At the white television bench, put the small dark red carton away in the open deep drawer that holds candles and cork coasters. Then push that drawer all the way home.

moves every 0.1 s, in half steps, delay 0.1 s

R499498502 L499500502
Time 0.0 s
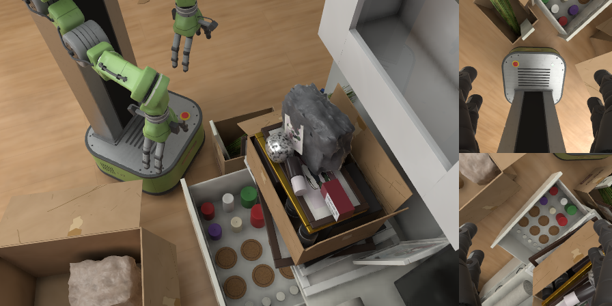C560 R456743397500600500544500590126t518426647i518574647m482574647r482426647e405700451 L470734478500600500456500410126t518574647i518426647m482426647r482574647e442699544

hold
R500498496497498501500
R498500488493492502500
R498500482491488501500
R499500474488484502500 L497498501
R501498464483480504500
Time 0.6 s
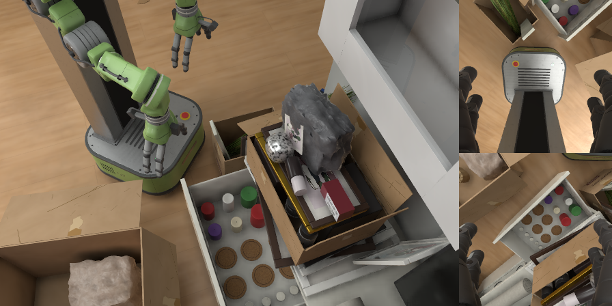C560 R456744392499600494536506593126t518426647i518574647m482574647r482426647e406701450 L470734478500600500456500410126t518574647i518426647m482426647r482574647e442699544

R502496456478476506500e506500496
R506494451476472508500e506498496
R511490444473466509500e507500494
R515486435468462509500e509502495
R522480429466460510500e509504493
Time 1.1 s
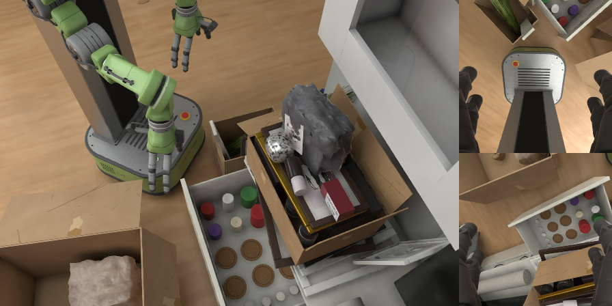C560 R458742376496595470506530595126t518426647i518574647m482574647r482426647e408701448 L470734478500600500456500410126t518574647i518426647m482426647r482574647e442699544

R527472425461456511500e511504494
R534464423458452514500e511502494
R545456423455450517500e512502492
R556446423450450517500e514502491
R563436426448448518500
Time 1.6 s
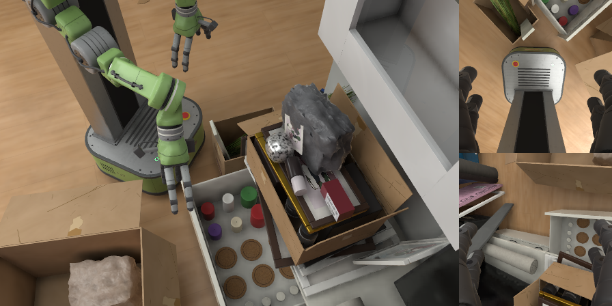C560 R470731353505577436461561569126t518426647i518574647m482574647r482426647e412701445 L470734478500600500456500410126t518574647i518426647m482426647r482574647e442699544

R572424432444446521500
R581416442442446522500
R588404451437448524500
R593392459429450528500e520496487
R595380471423452532500
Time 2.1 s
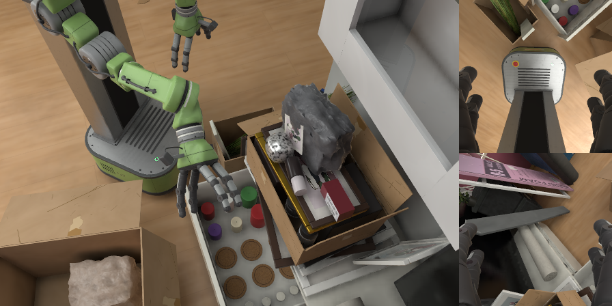C560 R493706336530536412426567502126t518426647i518574647m482574647r482426647e418701441 L470734478500600500456500410126t518574647i518426647m482426647r482574647e442699544

R595370482418456539500
R597360495410460544500
R599354511401466549500
R601356527394472555500
R603362543390478560500
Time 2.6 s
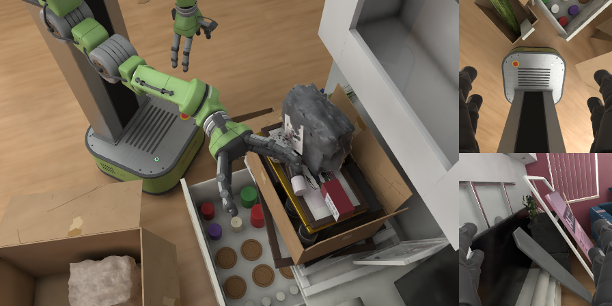C560 R519671335554485417418510444126t518426647i518574647m482574647r482426647e426699436 L470734478500600500456500410126t518574647i518426647m482426647r482574647e442699544

R604378558387484563500
R604398569384486564500e546474460
R601424576385488562500e543466461
R593448580386488560500
R587472579389488559500
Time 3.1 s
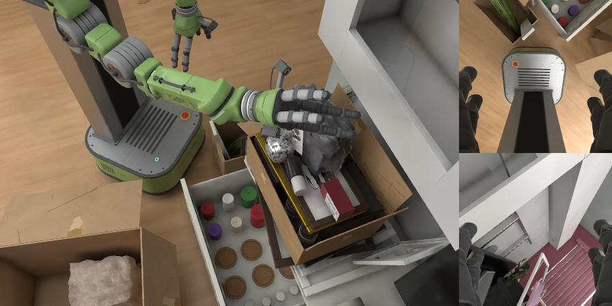C560 R551642355585460466453412487126t518426647i518574647m482574647r482426647e440689424 L470734478500600500456500410126t518574647i518426647m482426647r482574647e442699544

R577496571393486554500
R564516562398486552500
R549528549402486552500
R535536537409484550500
R522542526417482547500
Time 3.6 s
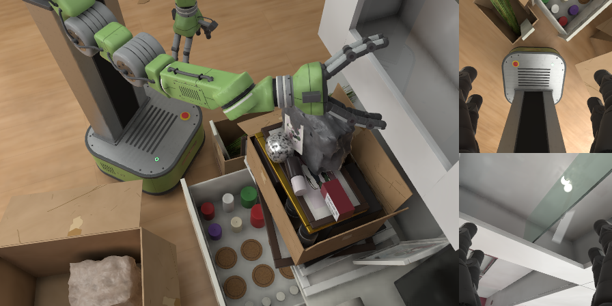C560 R568648372600493503493427568126t518426647i518574647m482574647r482426647e449677416 L470734478500600500456500410126t518574647i518426647m482426647r482574647e442699544

R511544515425482543500
R500542506430482541500
R490538498438482538500
R485534494447482537500
R480530492455484534500
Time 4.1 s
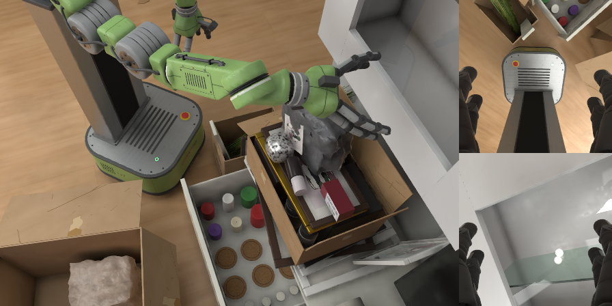C560 R568661372593535511495481598126t518426647i518574647m482574647r482426647e454665412 L470734478500600500456500410126t518574647i518426647m482426647r482574647e442699544

R478522491460486530500
R478518489467486524500e512476492 Le501498498
R482512491475488520500
R483508493481492516500
R486504497487496510500
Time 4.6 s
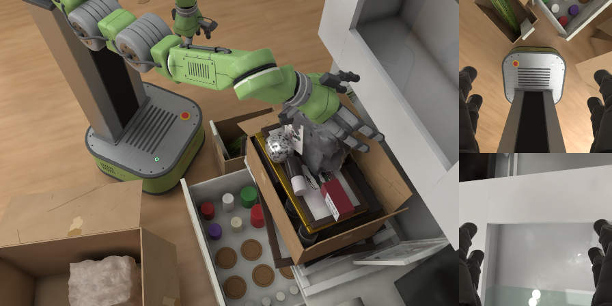C560 R562667369582557508485508599126t518426647i518574647m482574647r482426647e456659410 L470734478500600500456500410126t518574647i518426647m482426647r482574647e441699544

R492502499493498506500
hold
hold
hold
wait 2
R498496506
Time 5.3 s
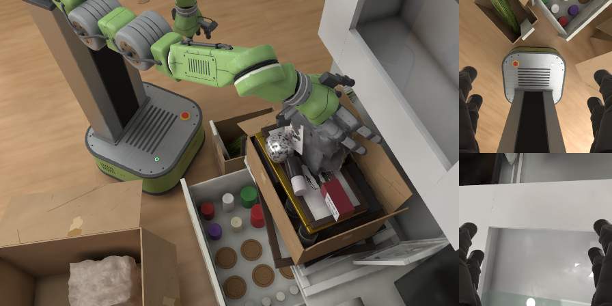C560 R562668368580559507484510598126t518426647i518574647m482574647r482426647e456658410 L470734478500600500456500410126t518574647i518426647m482426647r482574647e441699544

R497496507
hold
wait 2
L499500502
R497504501 L499506502
R497510501e503512499 L499512502e501516498
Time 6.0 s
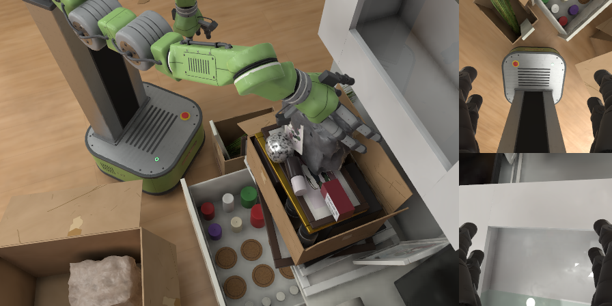C560 R561667369580559507484510598126t518426647i518574647m482574647r482426647e456659411 L470734478500600500456500410126t518574647i518426647m482426647r482574647e441699544

R499518504e503522499 L499518504e501522498
R499524504e503526499 L499524502e501526498
R499528504e503530499 L499530502e501530498
R497534503e503536499 L499538502e501538498
R499540504e503542499 L499544502e501544498
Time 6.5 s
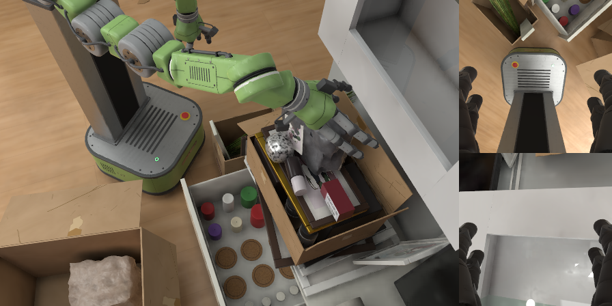C560 R561675369580559507484510598126t518426647i518574647m482574647r482426647e456667410 L470741478500600500456500410126t518574647i518426647m482426647r482574647e442707544

R499546502e503546499 L499548502e500548500
R499552502e500548500 L499552502e500552500
R497554503e500550500 L499554502e500554500
R497548503e500548500 L497550503e500552500
R499544502e503544499 L497544501e501548498
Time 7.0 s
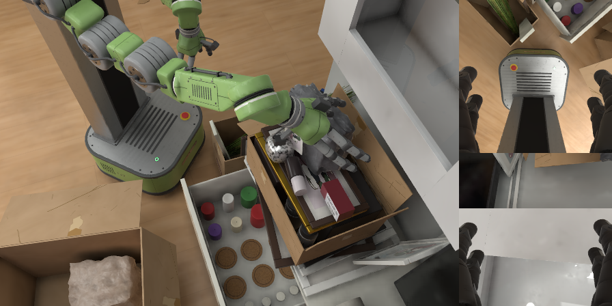C560 R561689369580559507484510598126t518426647i518574647m482574647r482426647e456681411 L470756478500600500456500410126t518574647i518426647m482426647r482574647e441722544

R499540502e503542499 L499542502e501544498
R499540504e502542501 L499542502e501542498
R499540504e500540500 L499542502e501542498
R499538504e500538500 L499538502e501540498
R497536503e501536498 L499536502e501538498
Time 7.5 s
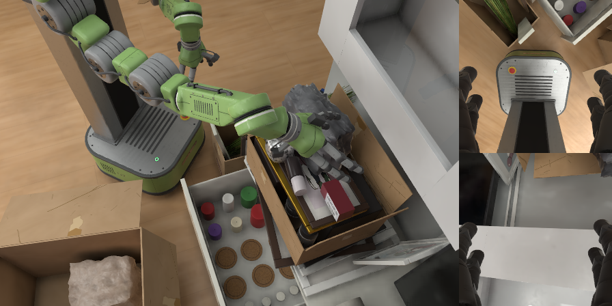C560 R561701369580559507484510598126t518426647i518574647m482574647r482426647e456693411 L470768478500600500456500410126t518574647i518426647m482426647r482574647e441733544

R497534503e501536498 L499536502e501538498
R499536502e503536499 L499538502e500538500
R499536502e503536499 L499536502e500538500
R499536502e503536499 L499536502e501538498
R499536504e501538498 L499538502e501540498
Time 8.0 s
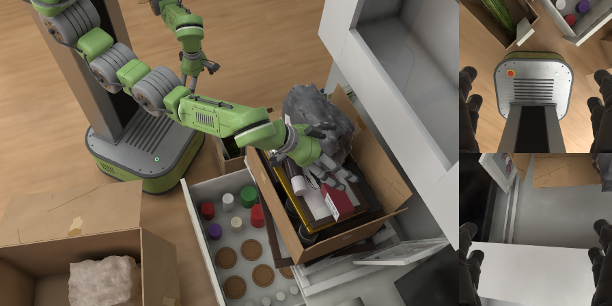C560 R561712369580559507484510598126t518426647i518574647m482574647r482426647e456703411 L470778478500600500456500410126t518574647i518426647m482426647r482574647e441744544

R499536504e500538500 L499538502e500540500
R497536503e500536500 L499538502e500538500
R497532501e501534498 L499534502e500536500
R499532502e503534499 L497534501e501536498
R499534502e503536499 L497536501e501538498
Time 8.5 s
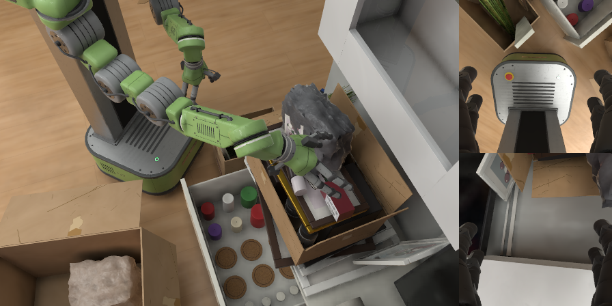C560 R561722369580559507484510598126t518426647i518574647m482574647r482426647e456714411 L470789478500600500456500410126t518574647i518426647m482426647r482574647e441754544

R499536502e502536501 L499538502e501538498
R499536502e500536500 L499536502e500536500
R499536504e500536500 L499536502e500536500
R497536503e500536500 L499536502e501538498
R497534501e501536498 L499534502e501538498
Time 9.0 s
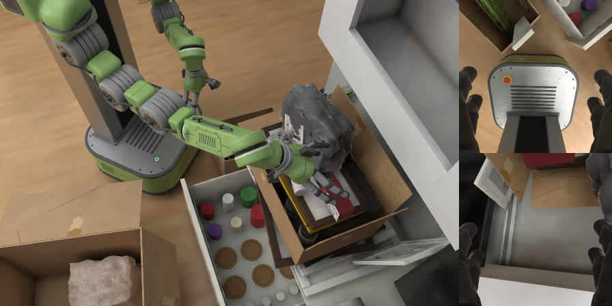C560 R561732369580559507484510598126t518426647i518574647m482574647r482426647e456724411 L470799478500600500456500410126t518574647i518426647m482426647r482574647e441765544

R499532502e503534499 L499534502e501536498
R499530502e502532501 L499534502e501534498
R499532504e502532501 L499532502e501534498
R499534504e500534500 L500534500e501536498
R499534502e503534499 L500534500e501534498
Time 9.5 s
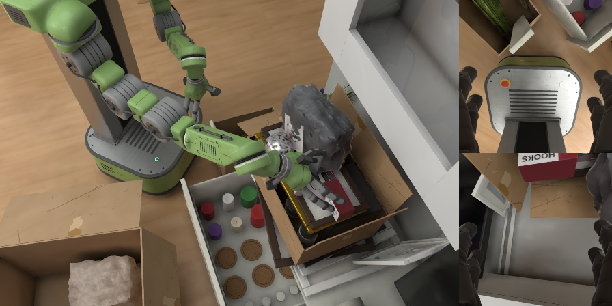C560 R561742369580559507484510598126t518426647i518574647m482574647r482426647e456734411 L470809478500600500456500410126t518574647i518426647m482426647r482574647e442774544

R499532502e501534498 L499534502e500534500
R497532501e500534500 L499534502e500536500
R497532501e500534500 L499534502e500534500
R499530502e503532499 L499532502e500532500
R499530504e502530501 L499532502e500534500
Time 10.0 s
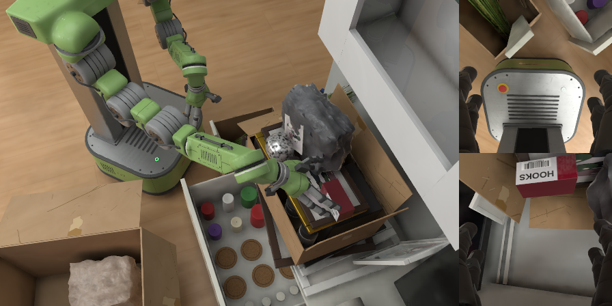C560 R561752369580559507484510598126t518426647i518574647m482574647r482426647e456743410 L470819478500600500456500410126t518574647i518426647m482426647r482574647e441784544

R499530504e500530500 L499532502e501534498
R499530502e503532499 L500530500e501532498
R499528502e503532499 L500530500e501532498
R499528502e500530500 L497530501e500532500
R497526501e503528499 L497526501e503528499
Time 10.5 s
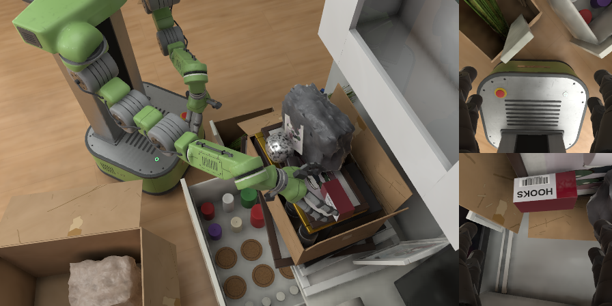C560 R561760369580559507484510598126t518426647i518574647m482574647r482426647e456752411 L470827478500600500456500410126t518574647i518426647m482426647r482574647e442793544

R497520501e503524499 L499520502e503522499
R499512502e503516499 L499512502e503516499
Re502506501 L499506502e500508500
Re502500501 Le503504499
hold
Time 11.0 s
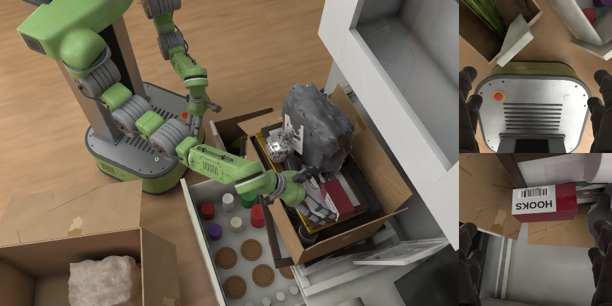C560 R561764369580559507484510598126t518426647i518574647m482574647r482426647e456756410 L470831478500600500456500410126t518574647i518426647m482426647r482574647e442796544

hold
hold
R512514507t500503500i500498500m500498500r500502500
R528528511t500506502i500491503m500491503r500509503
R537534515498498499500t500502500i500498500m500498500r500502500
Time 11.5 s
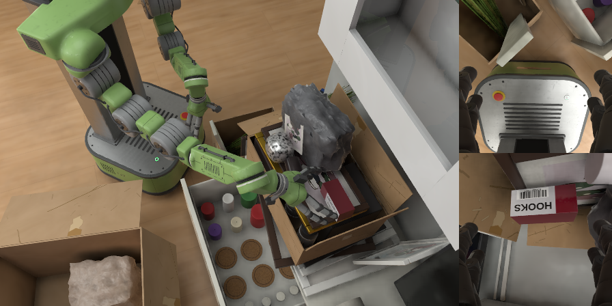C560 R565768370580559508483510598126t518429647i518571647m482571647r482429647e458756411 L470831478500600500456500410126t518574647i518426647m482426647r482574647e442796544

R537536515t500506502i500490503m500490503r500510503
R532532512t500498499i500503499m500503499r500497499
R526528510i500504498m500504498r500496498
R522524511
R516522508
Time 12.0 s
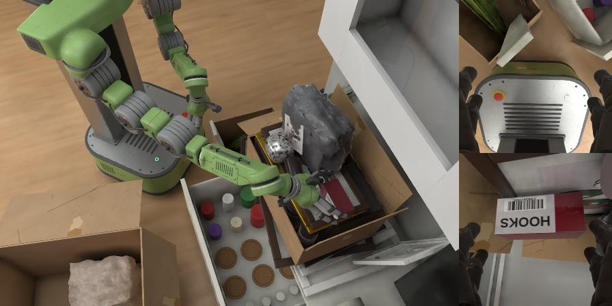C560 R573777373580559508483510598126t518429647i518571647m482571647r482429647e462755413 L470831478500600500456500410126t518574647i518426647m482426647r482574647e442796544

R512520507
R512520507
R512516507
R510512508
R504508506
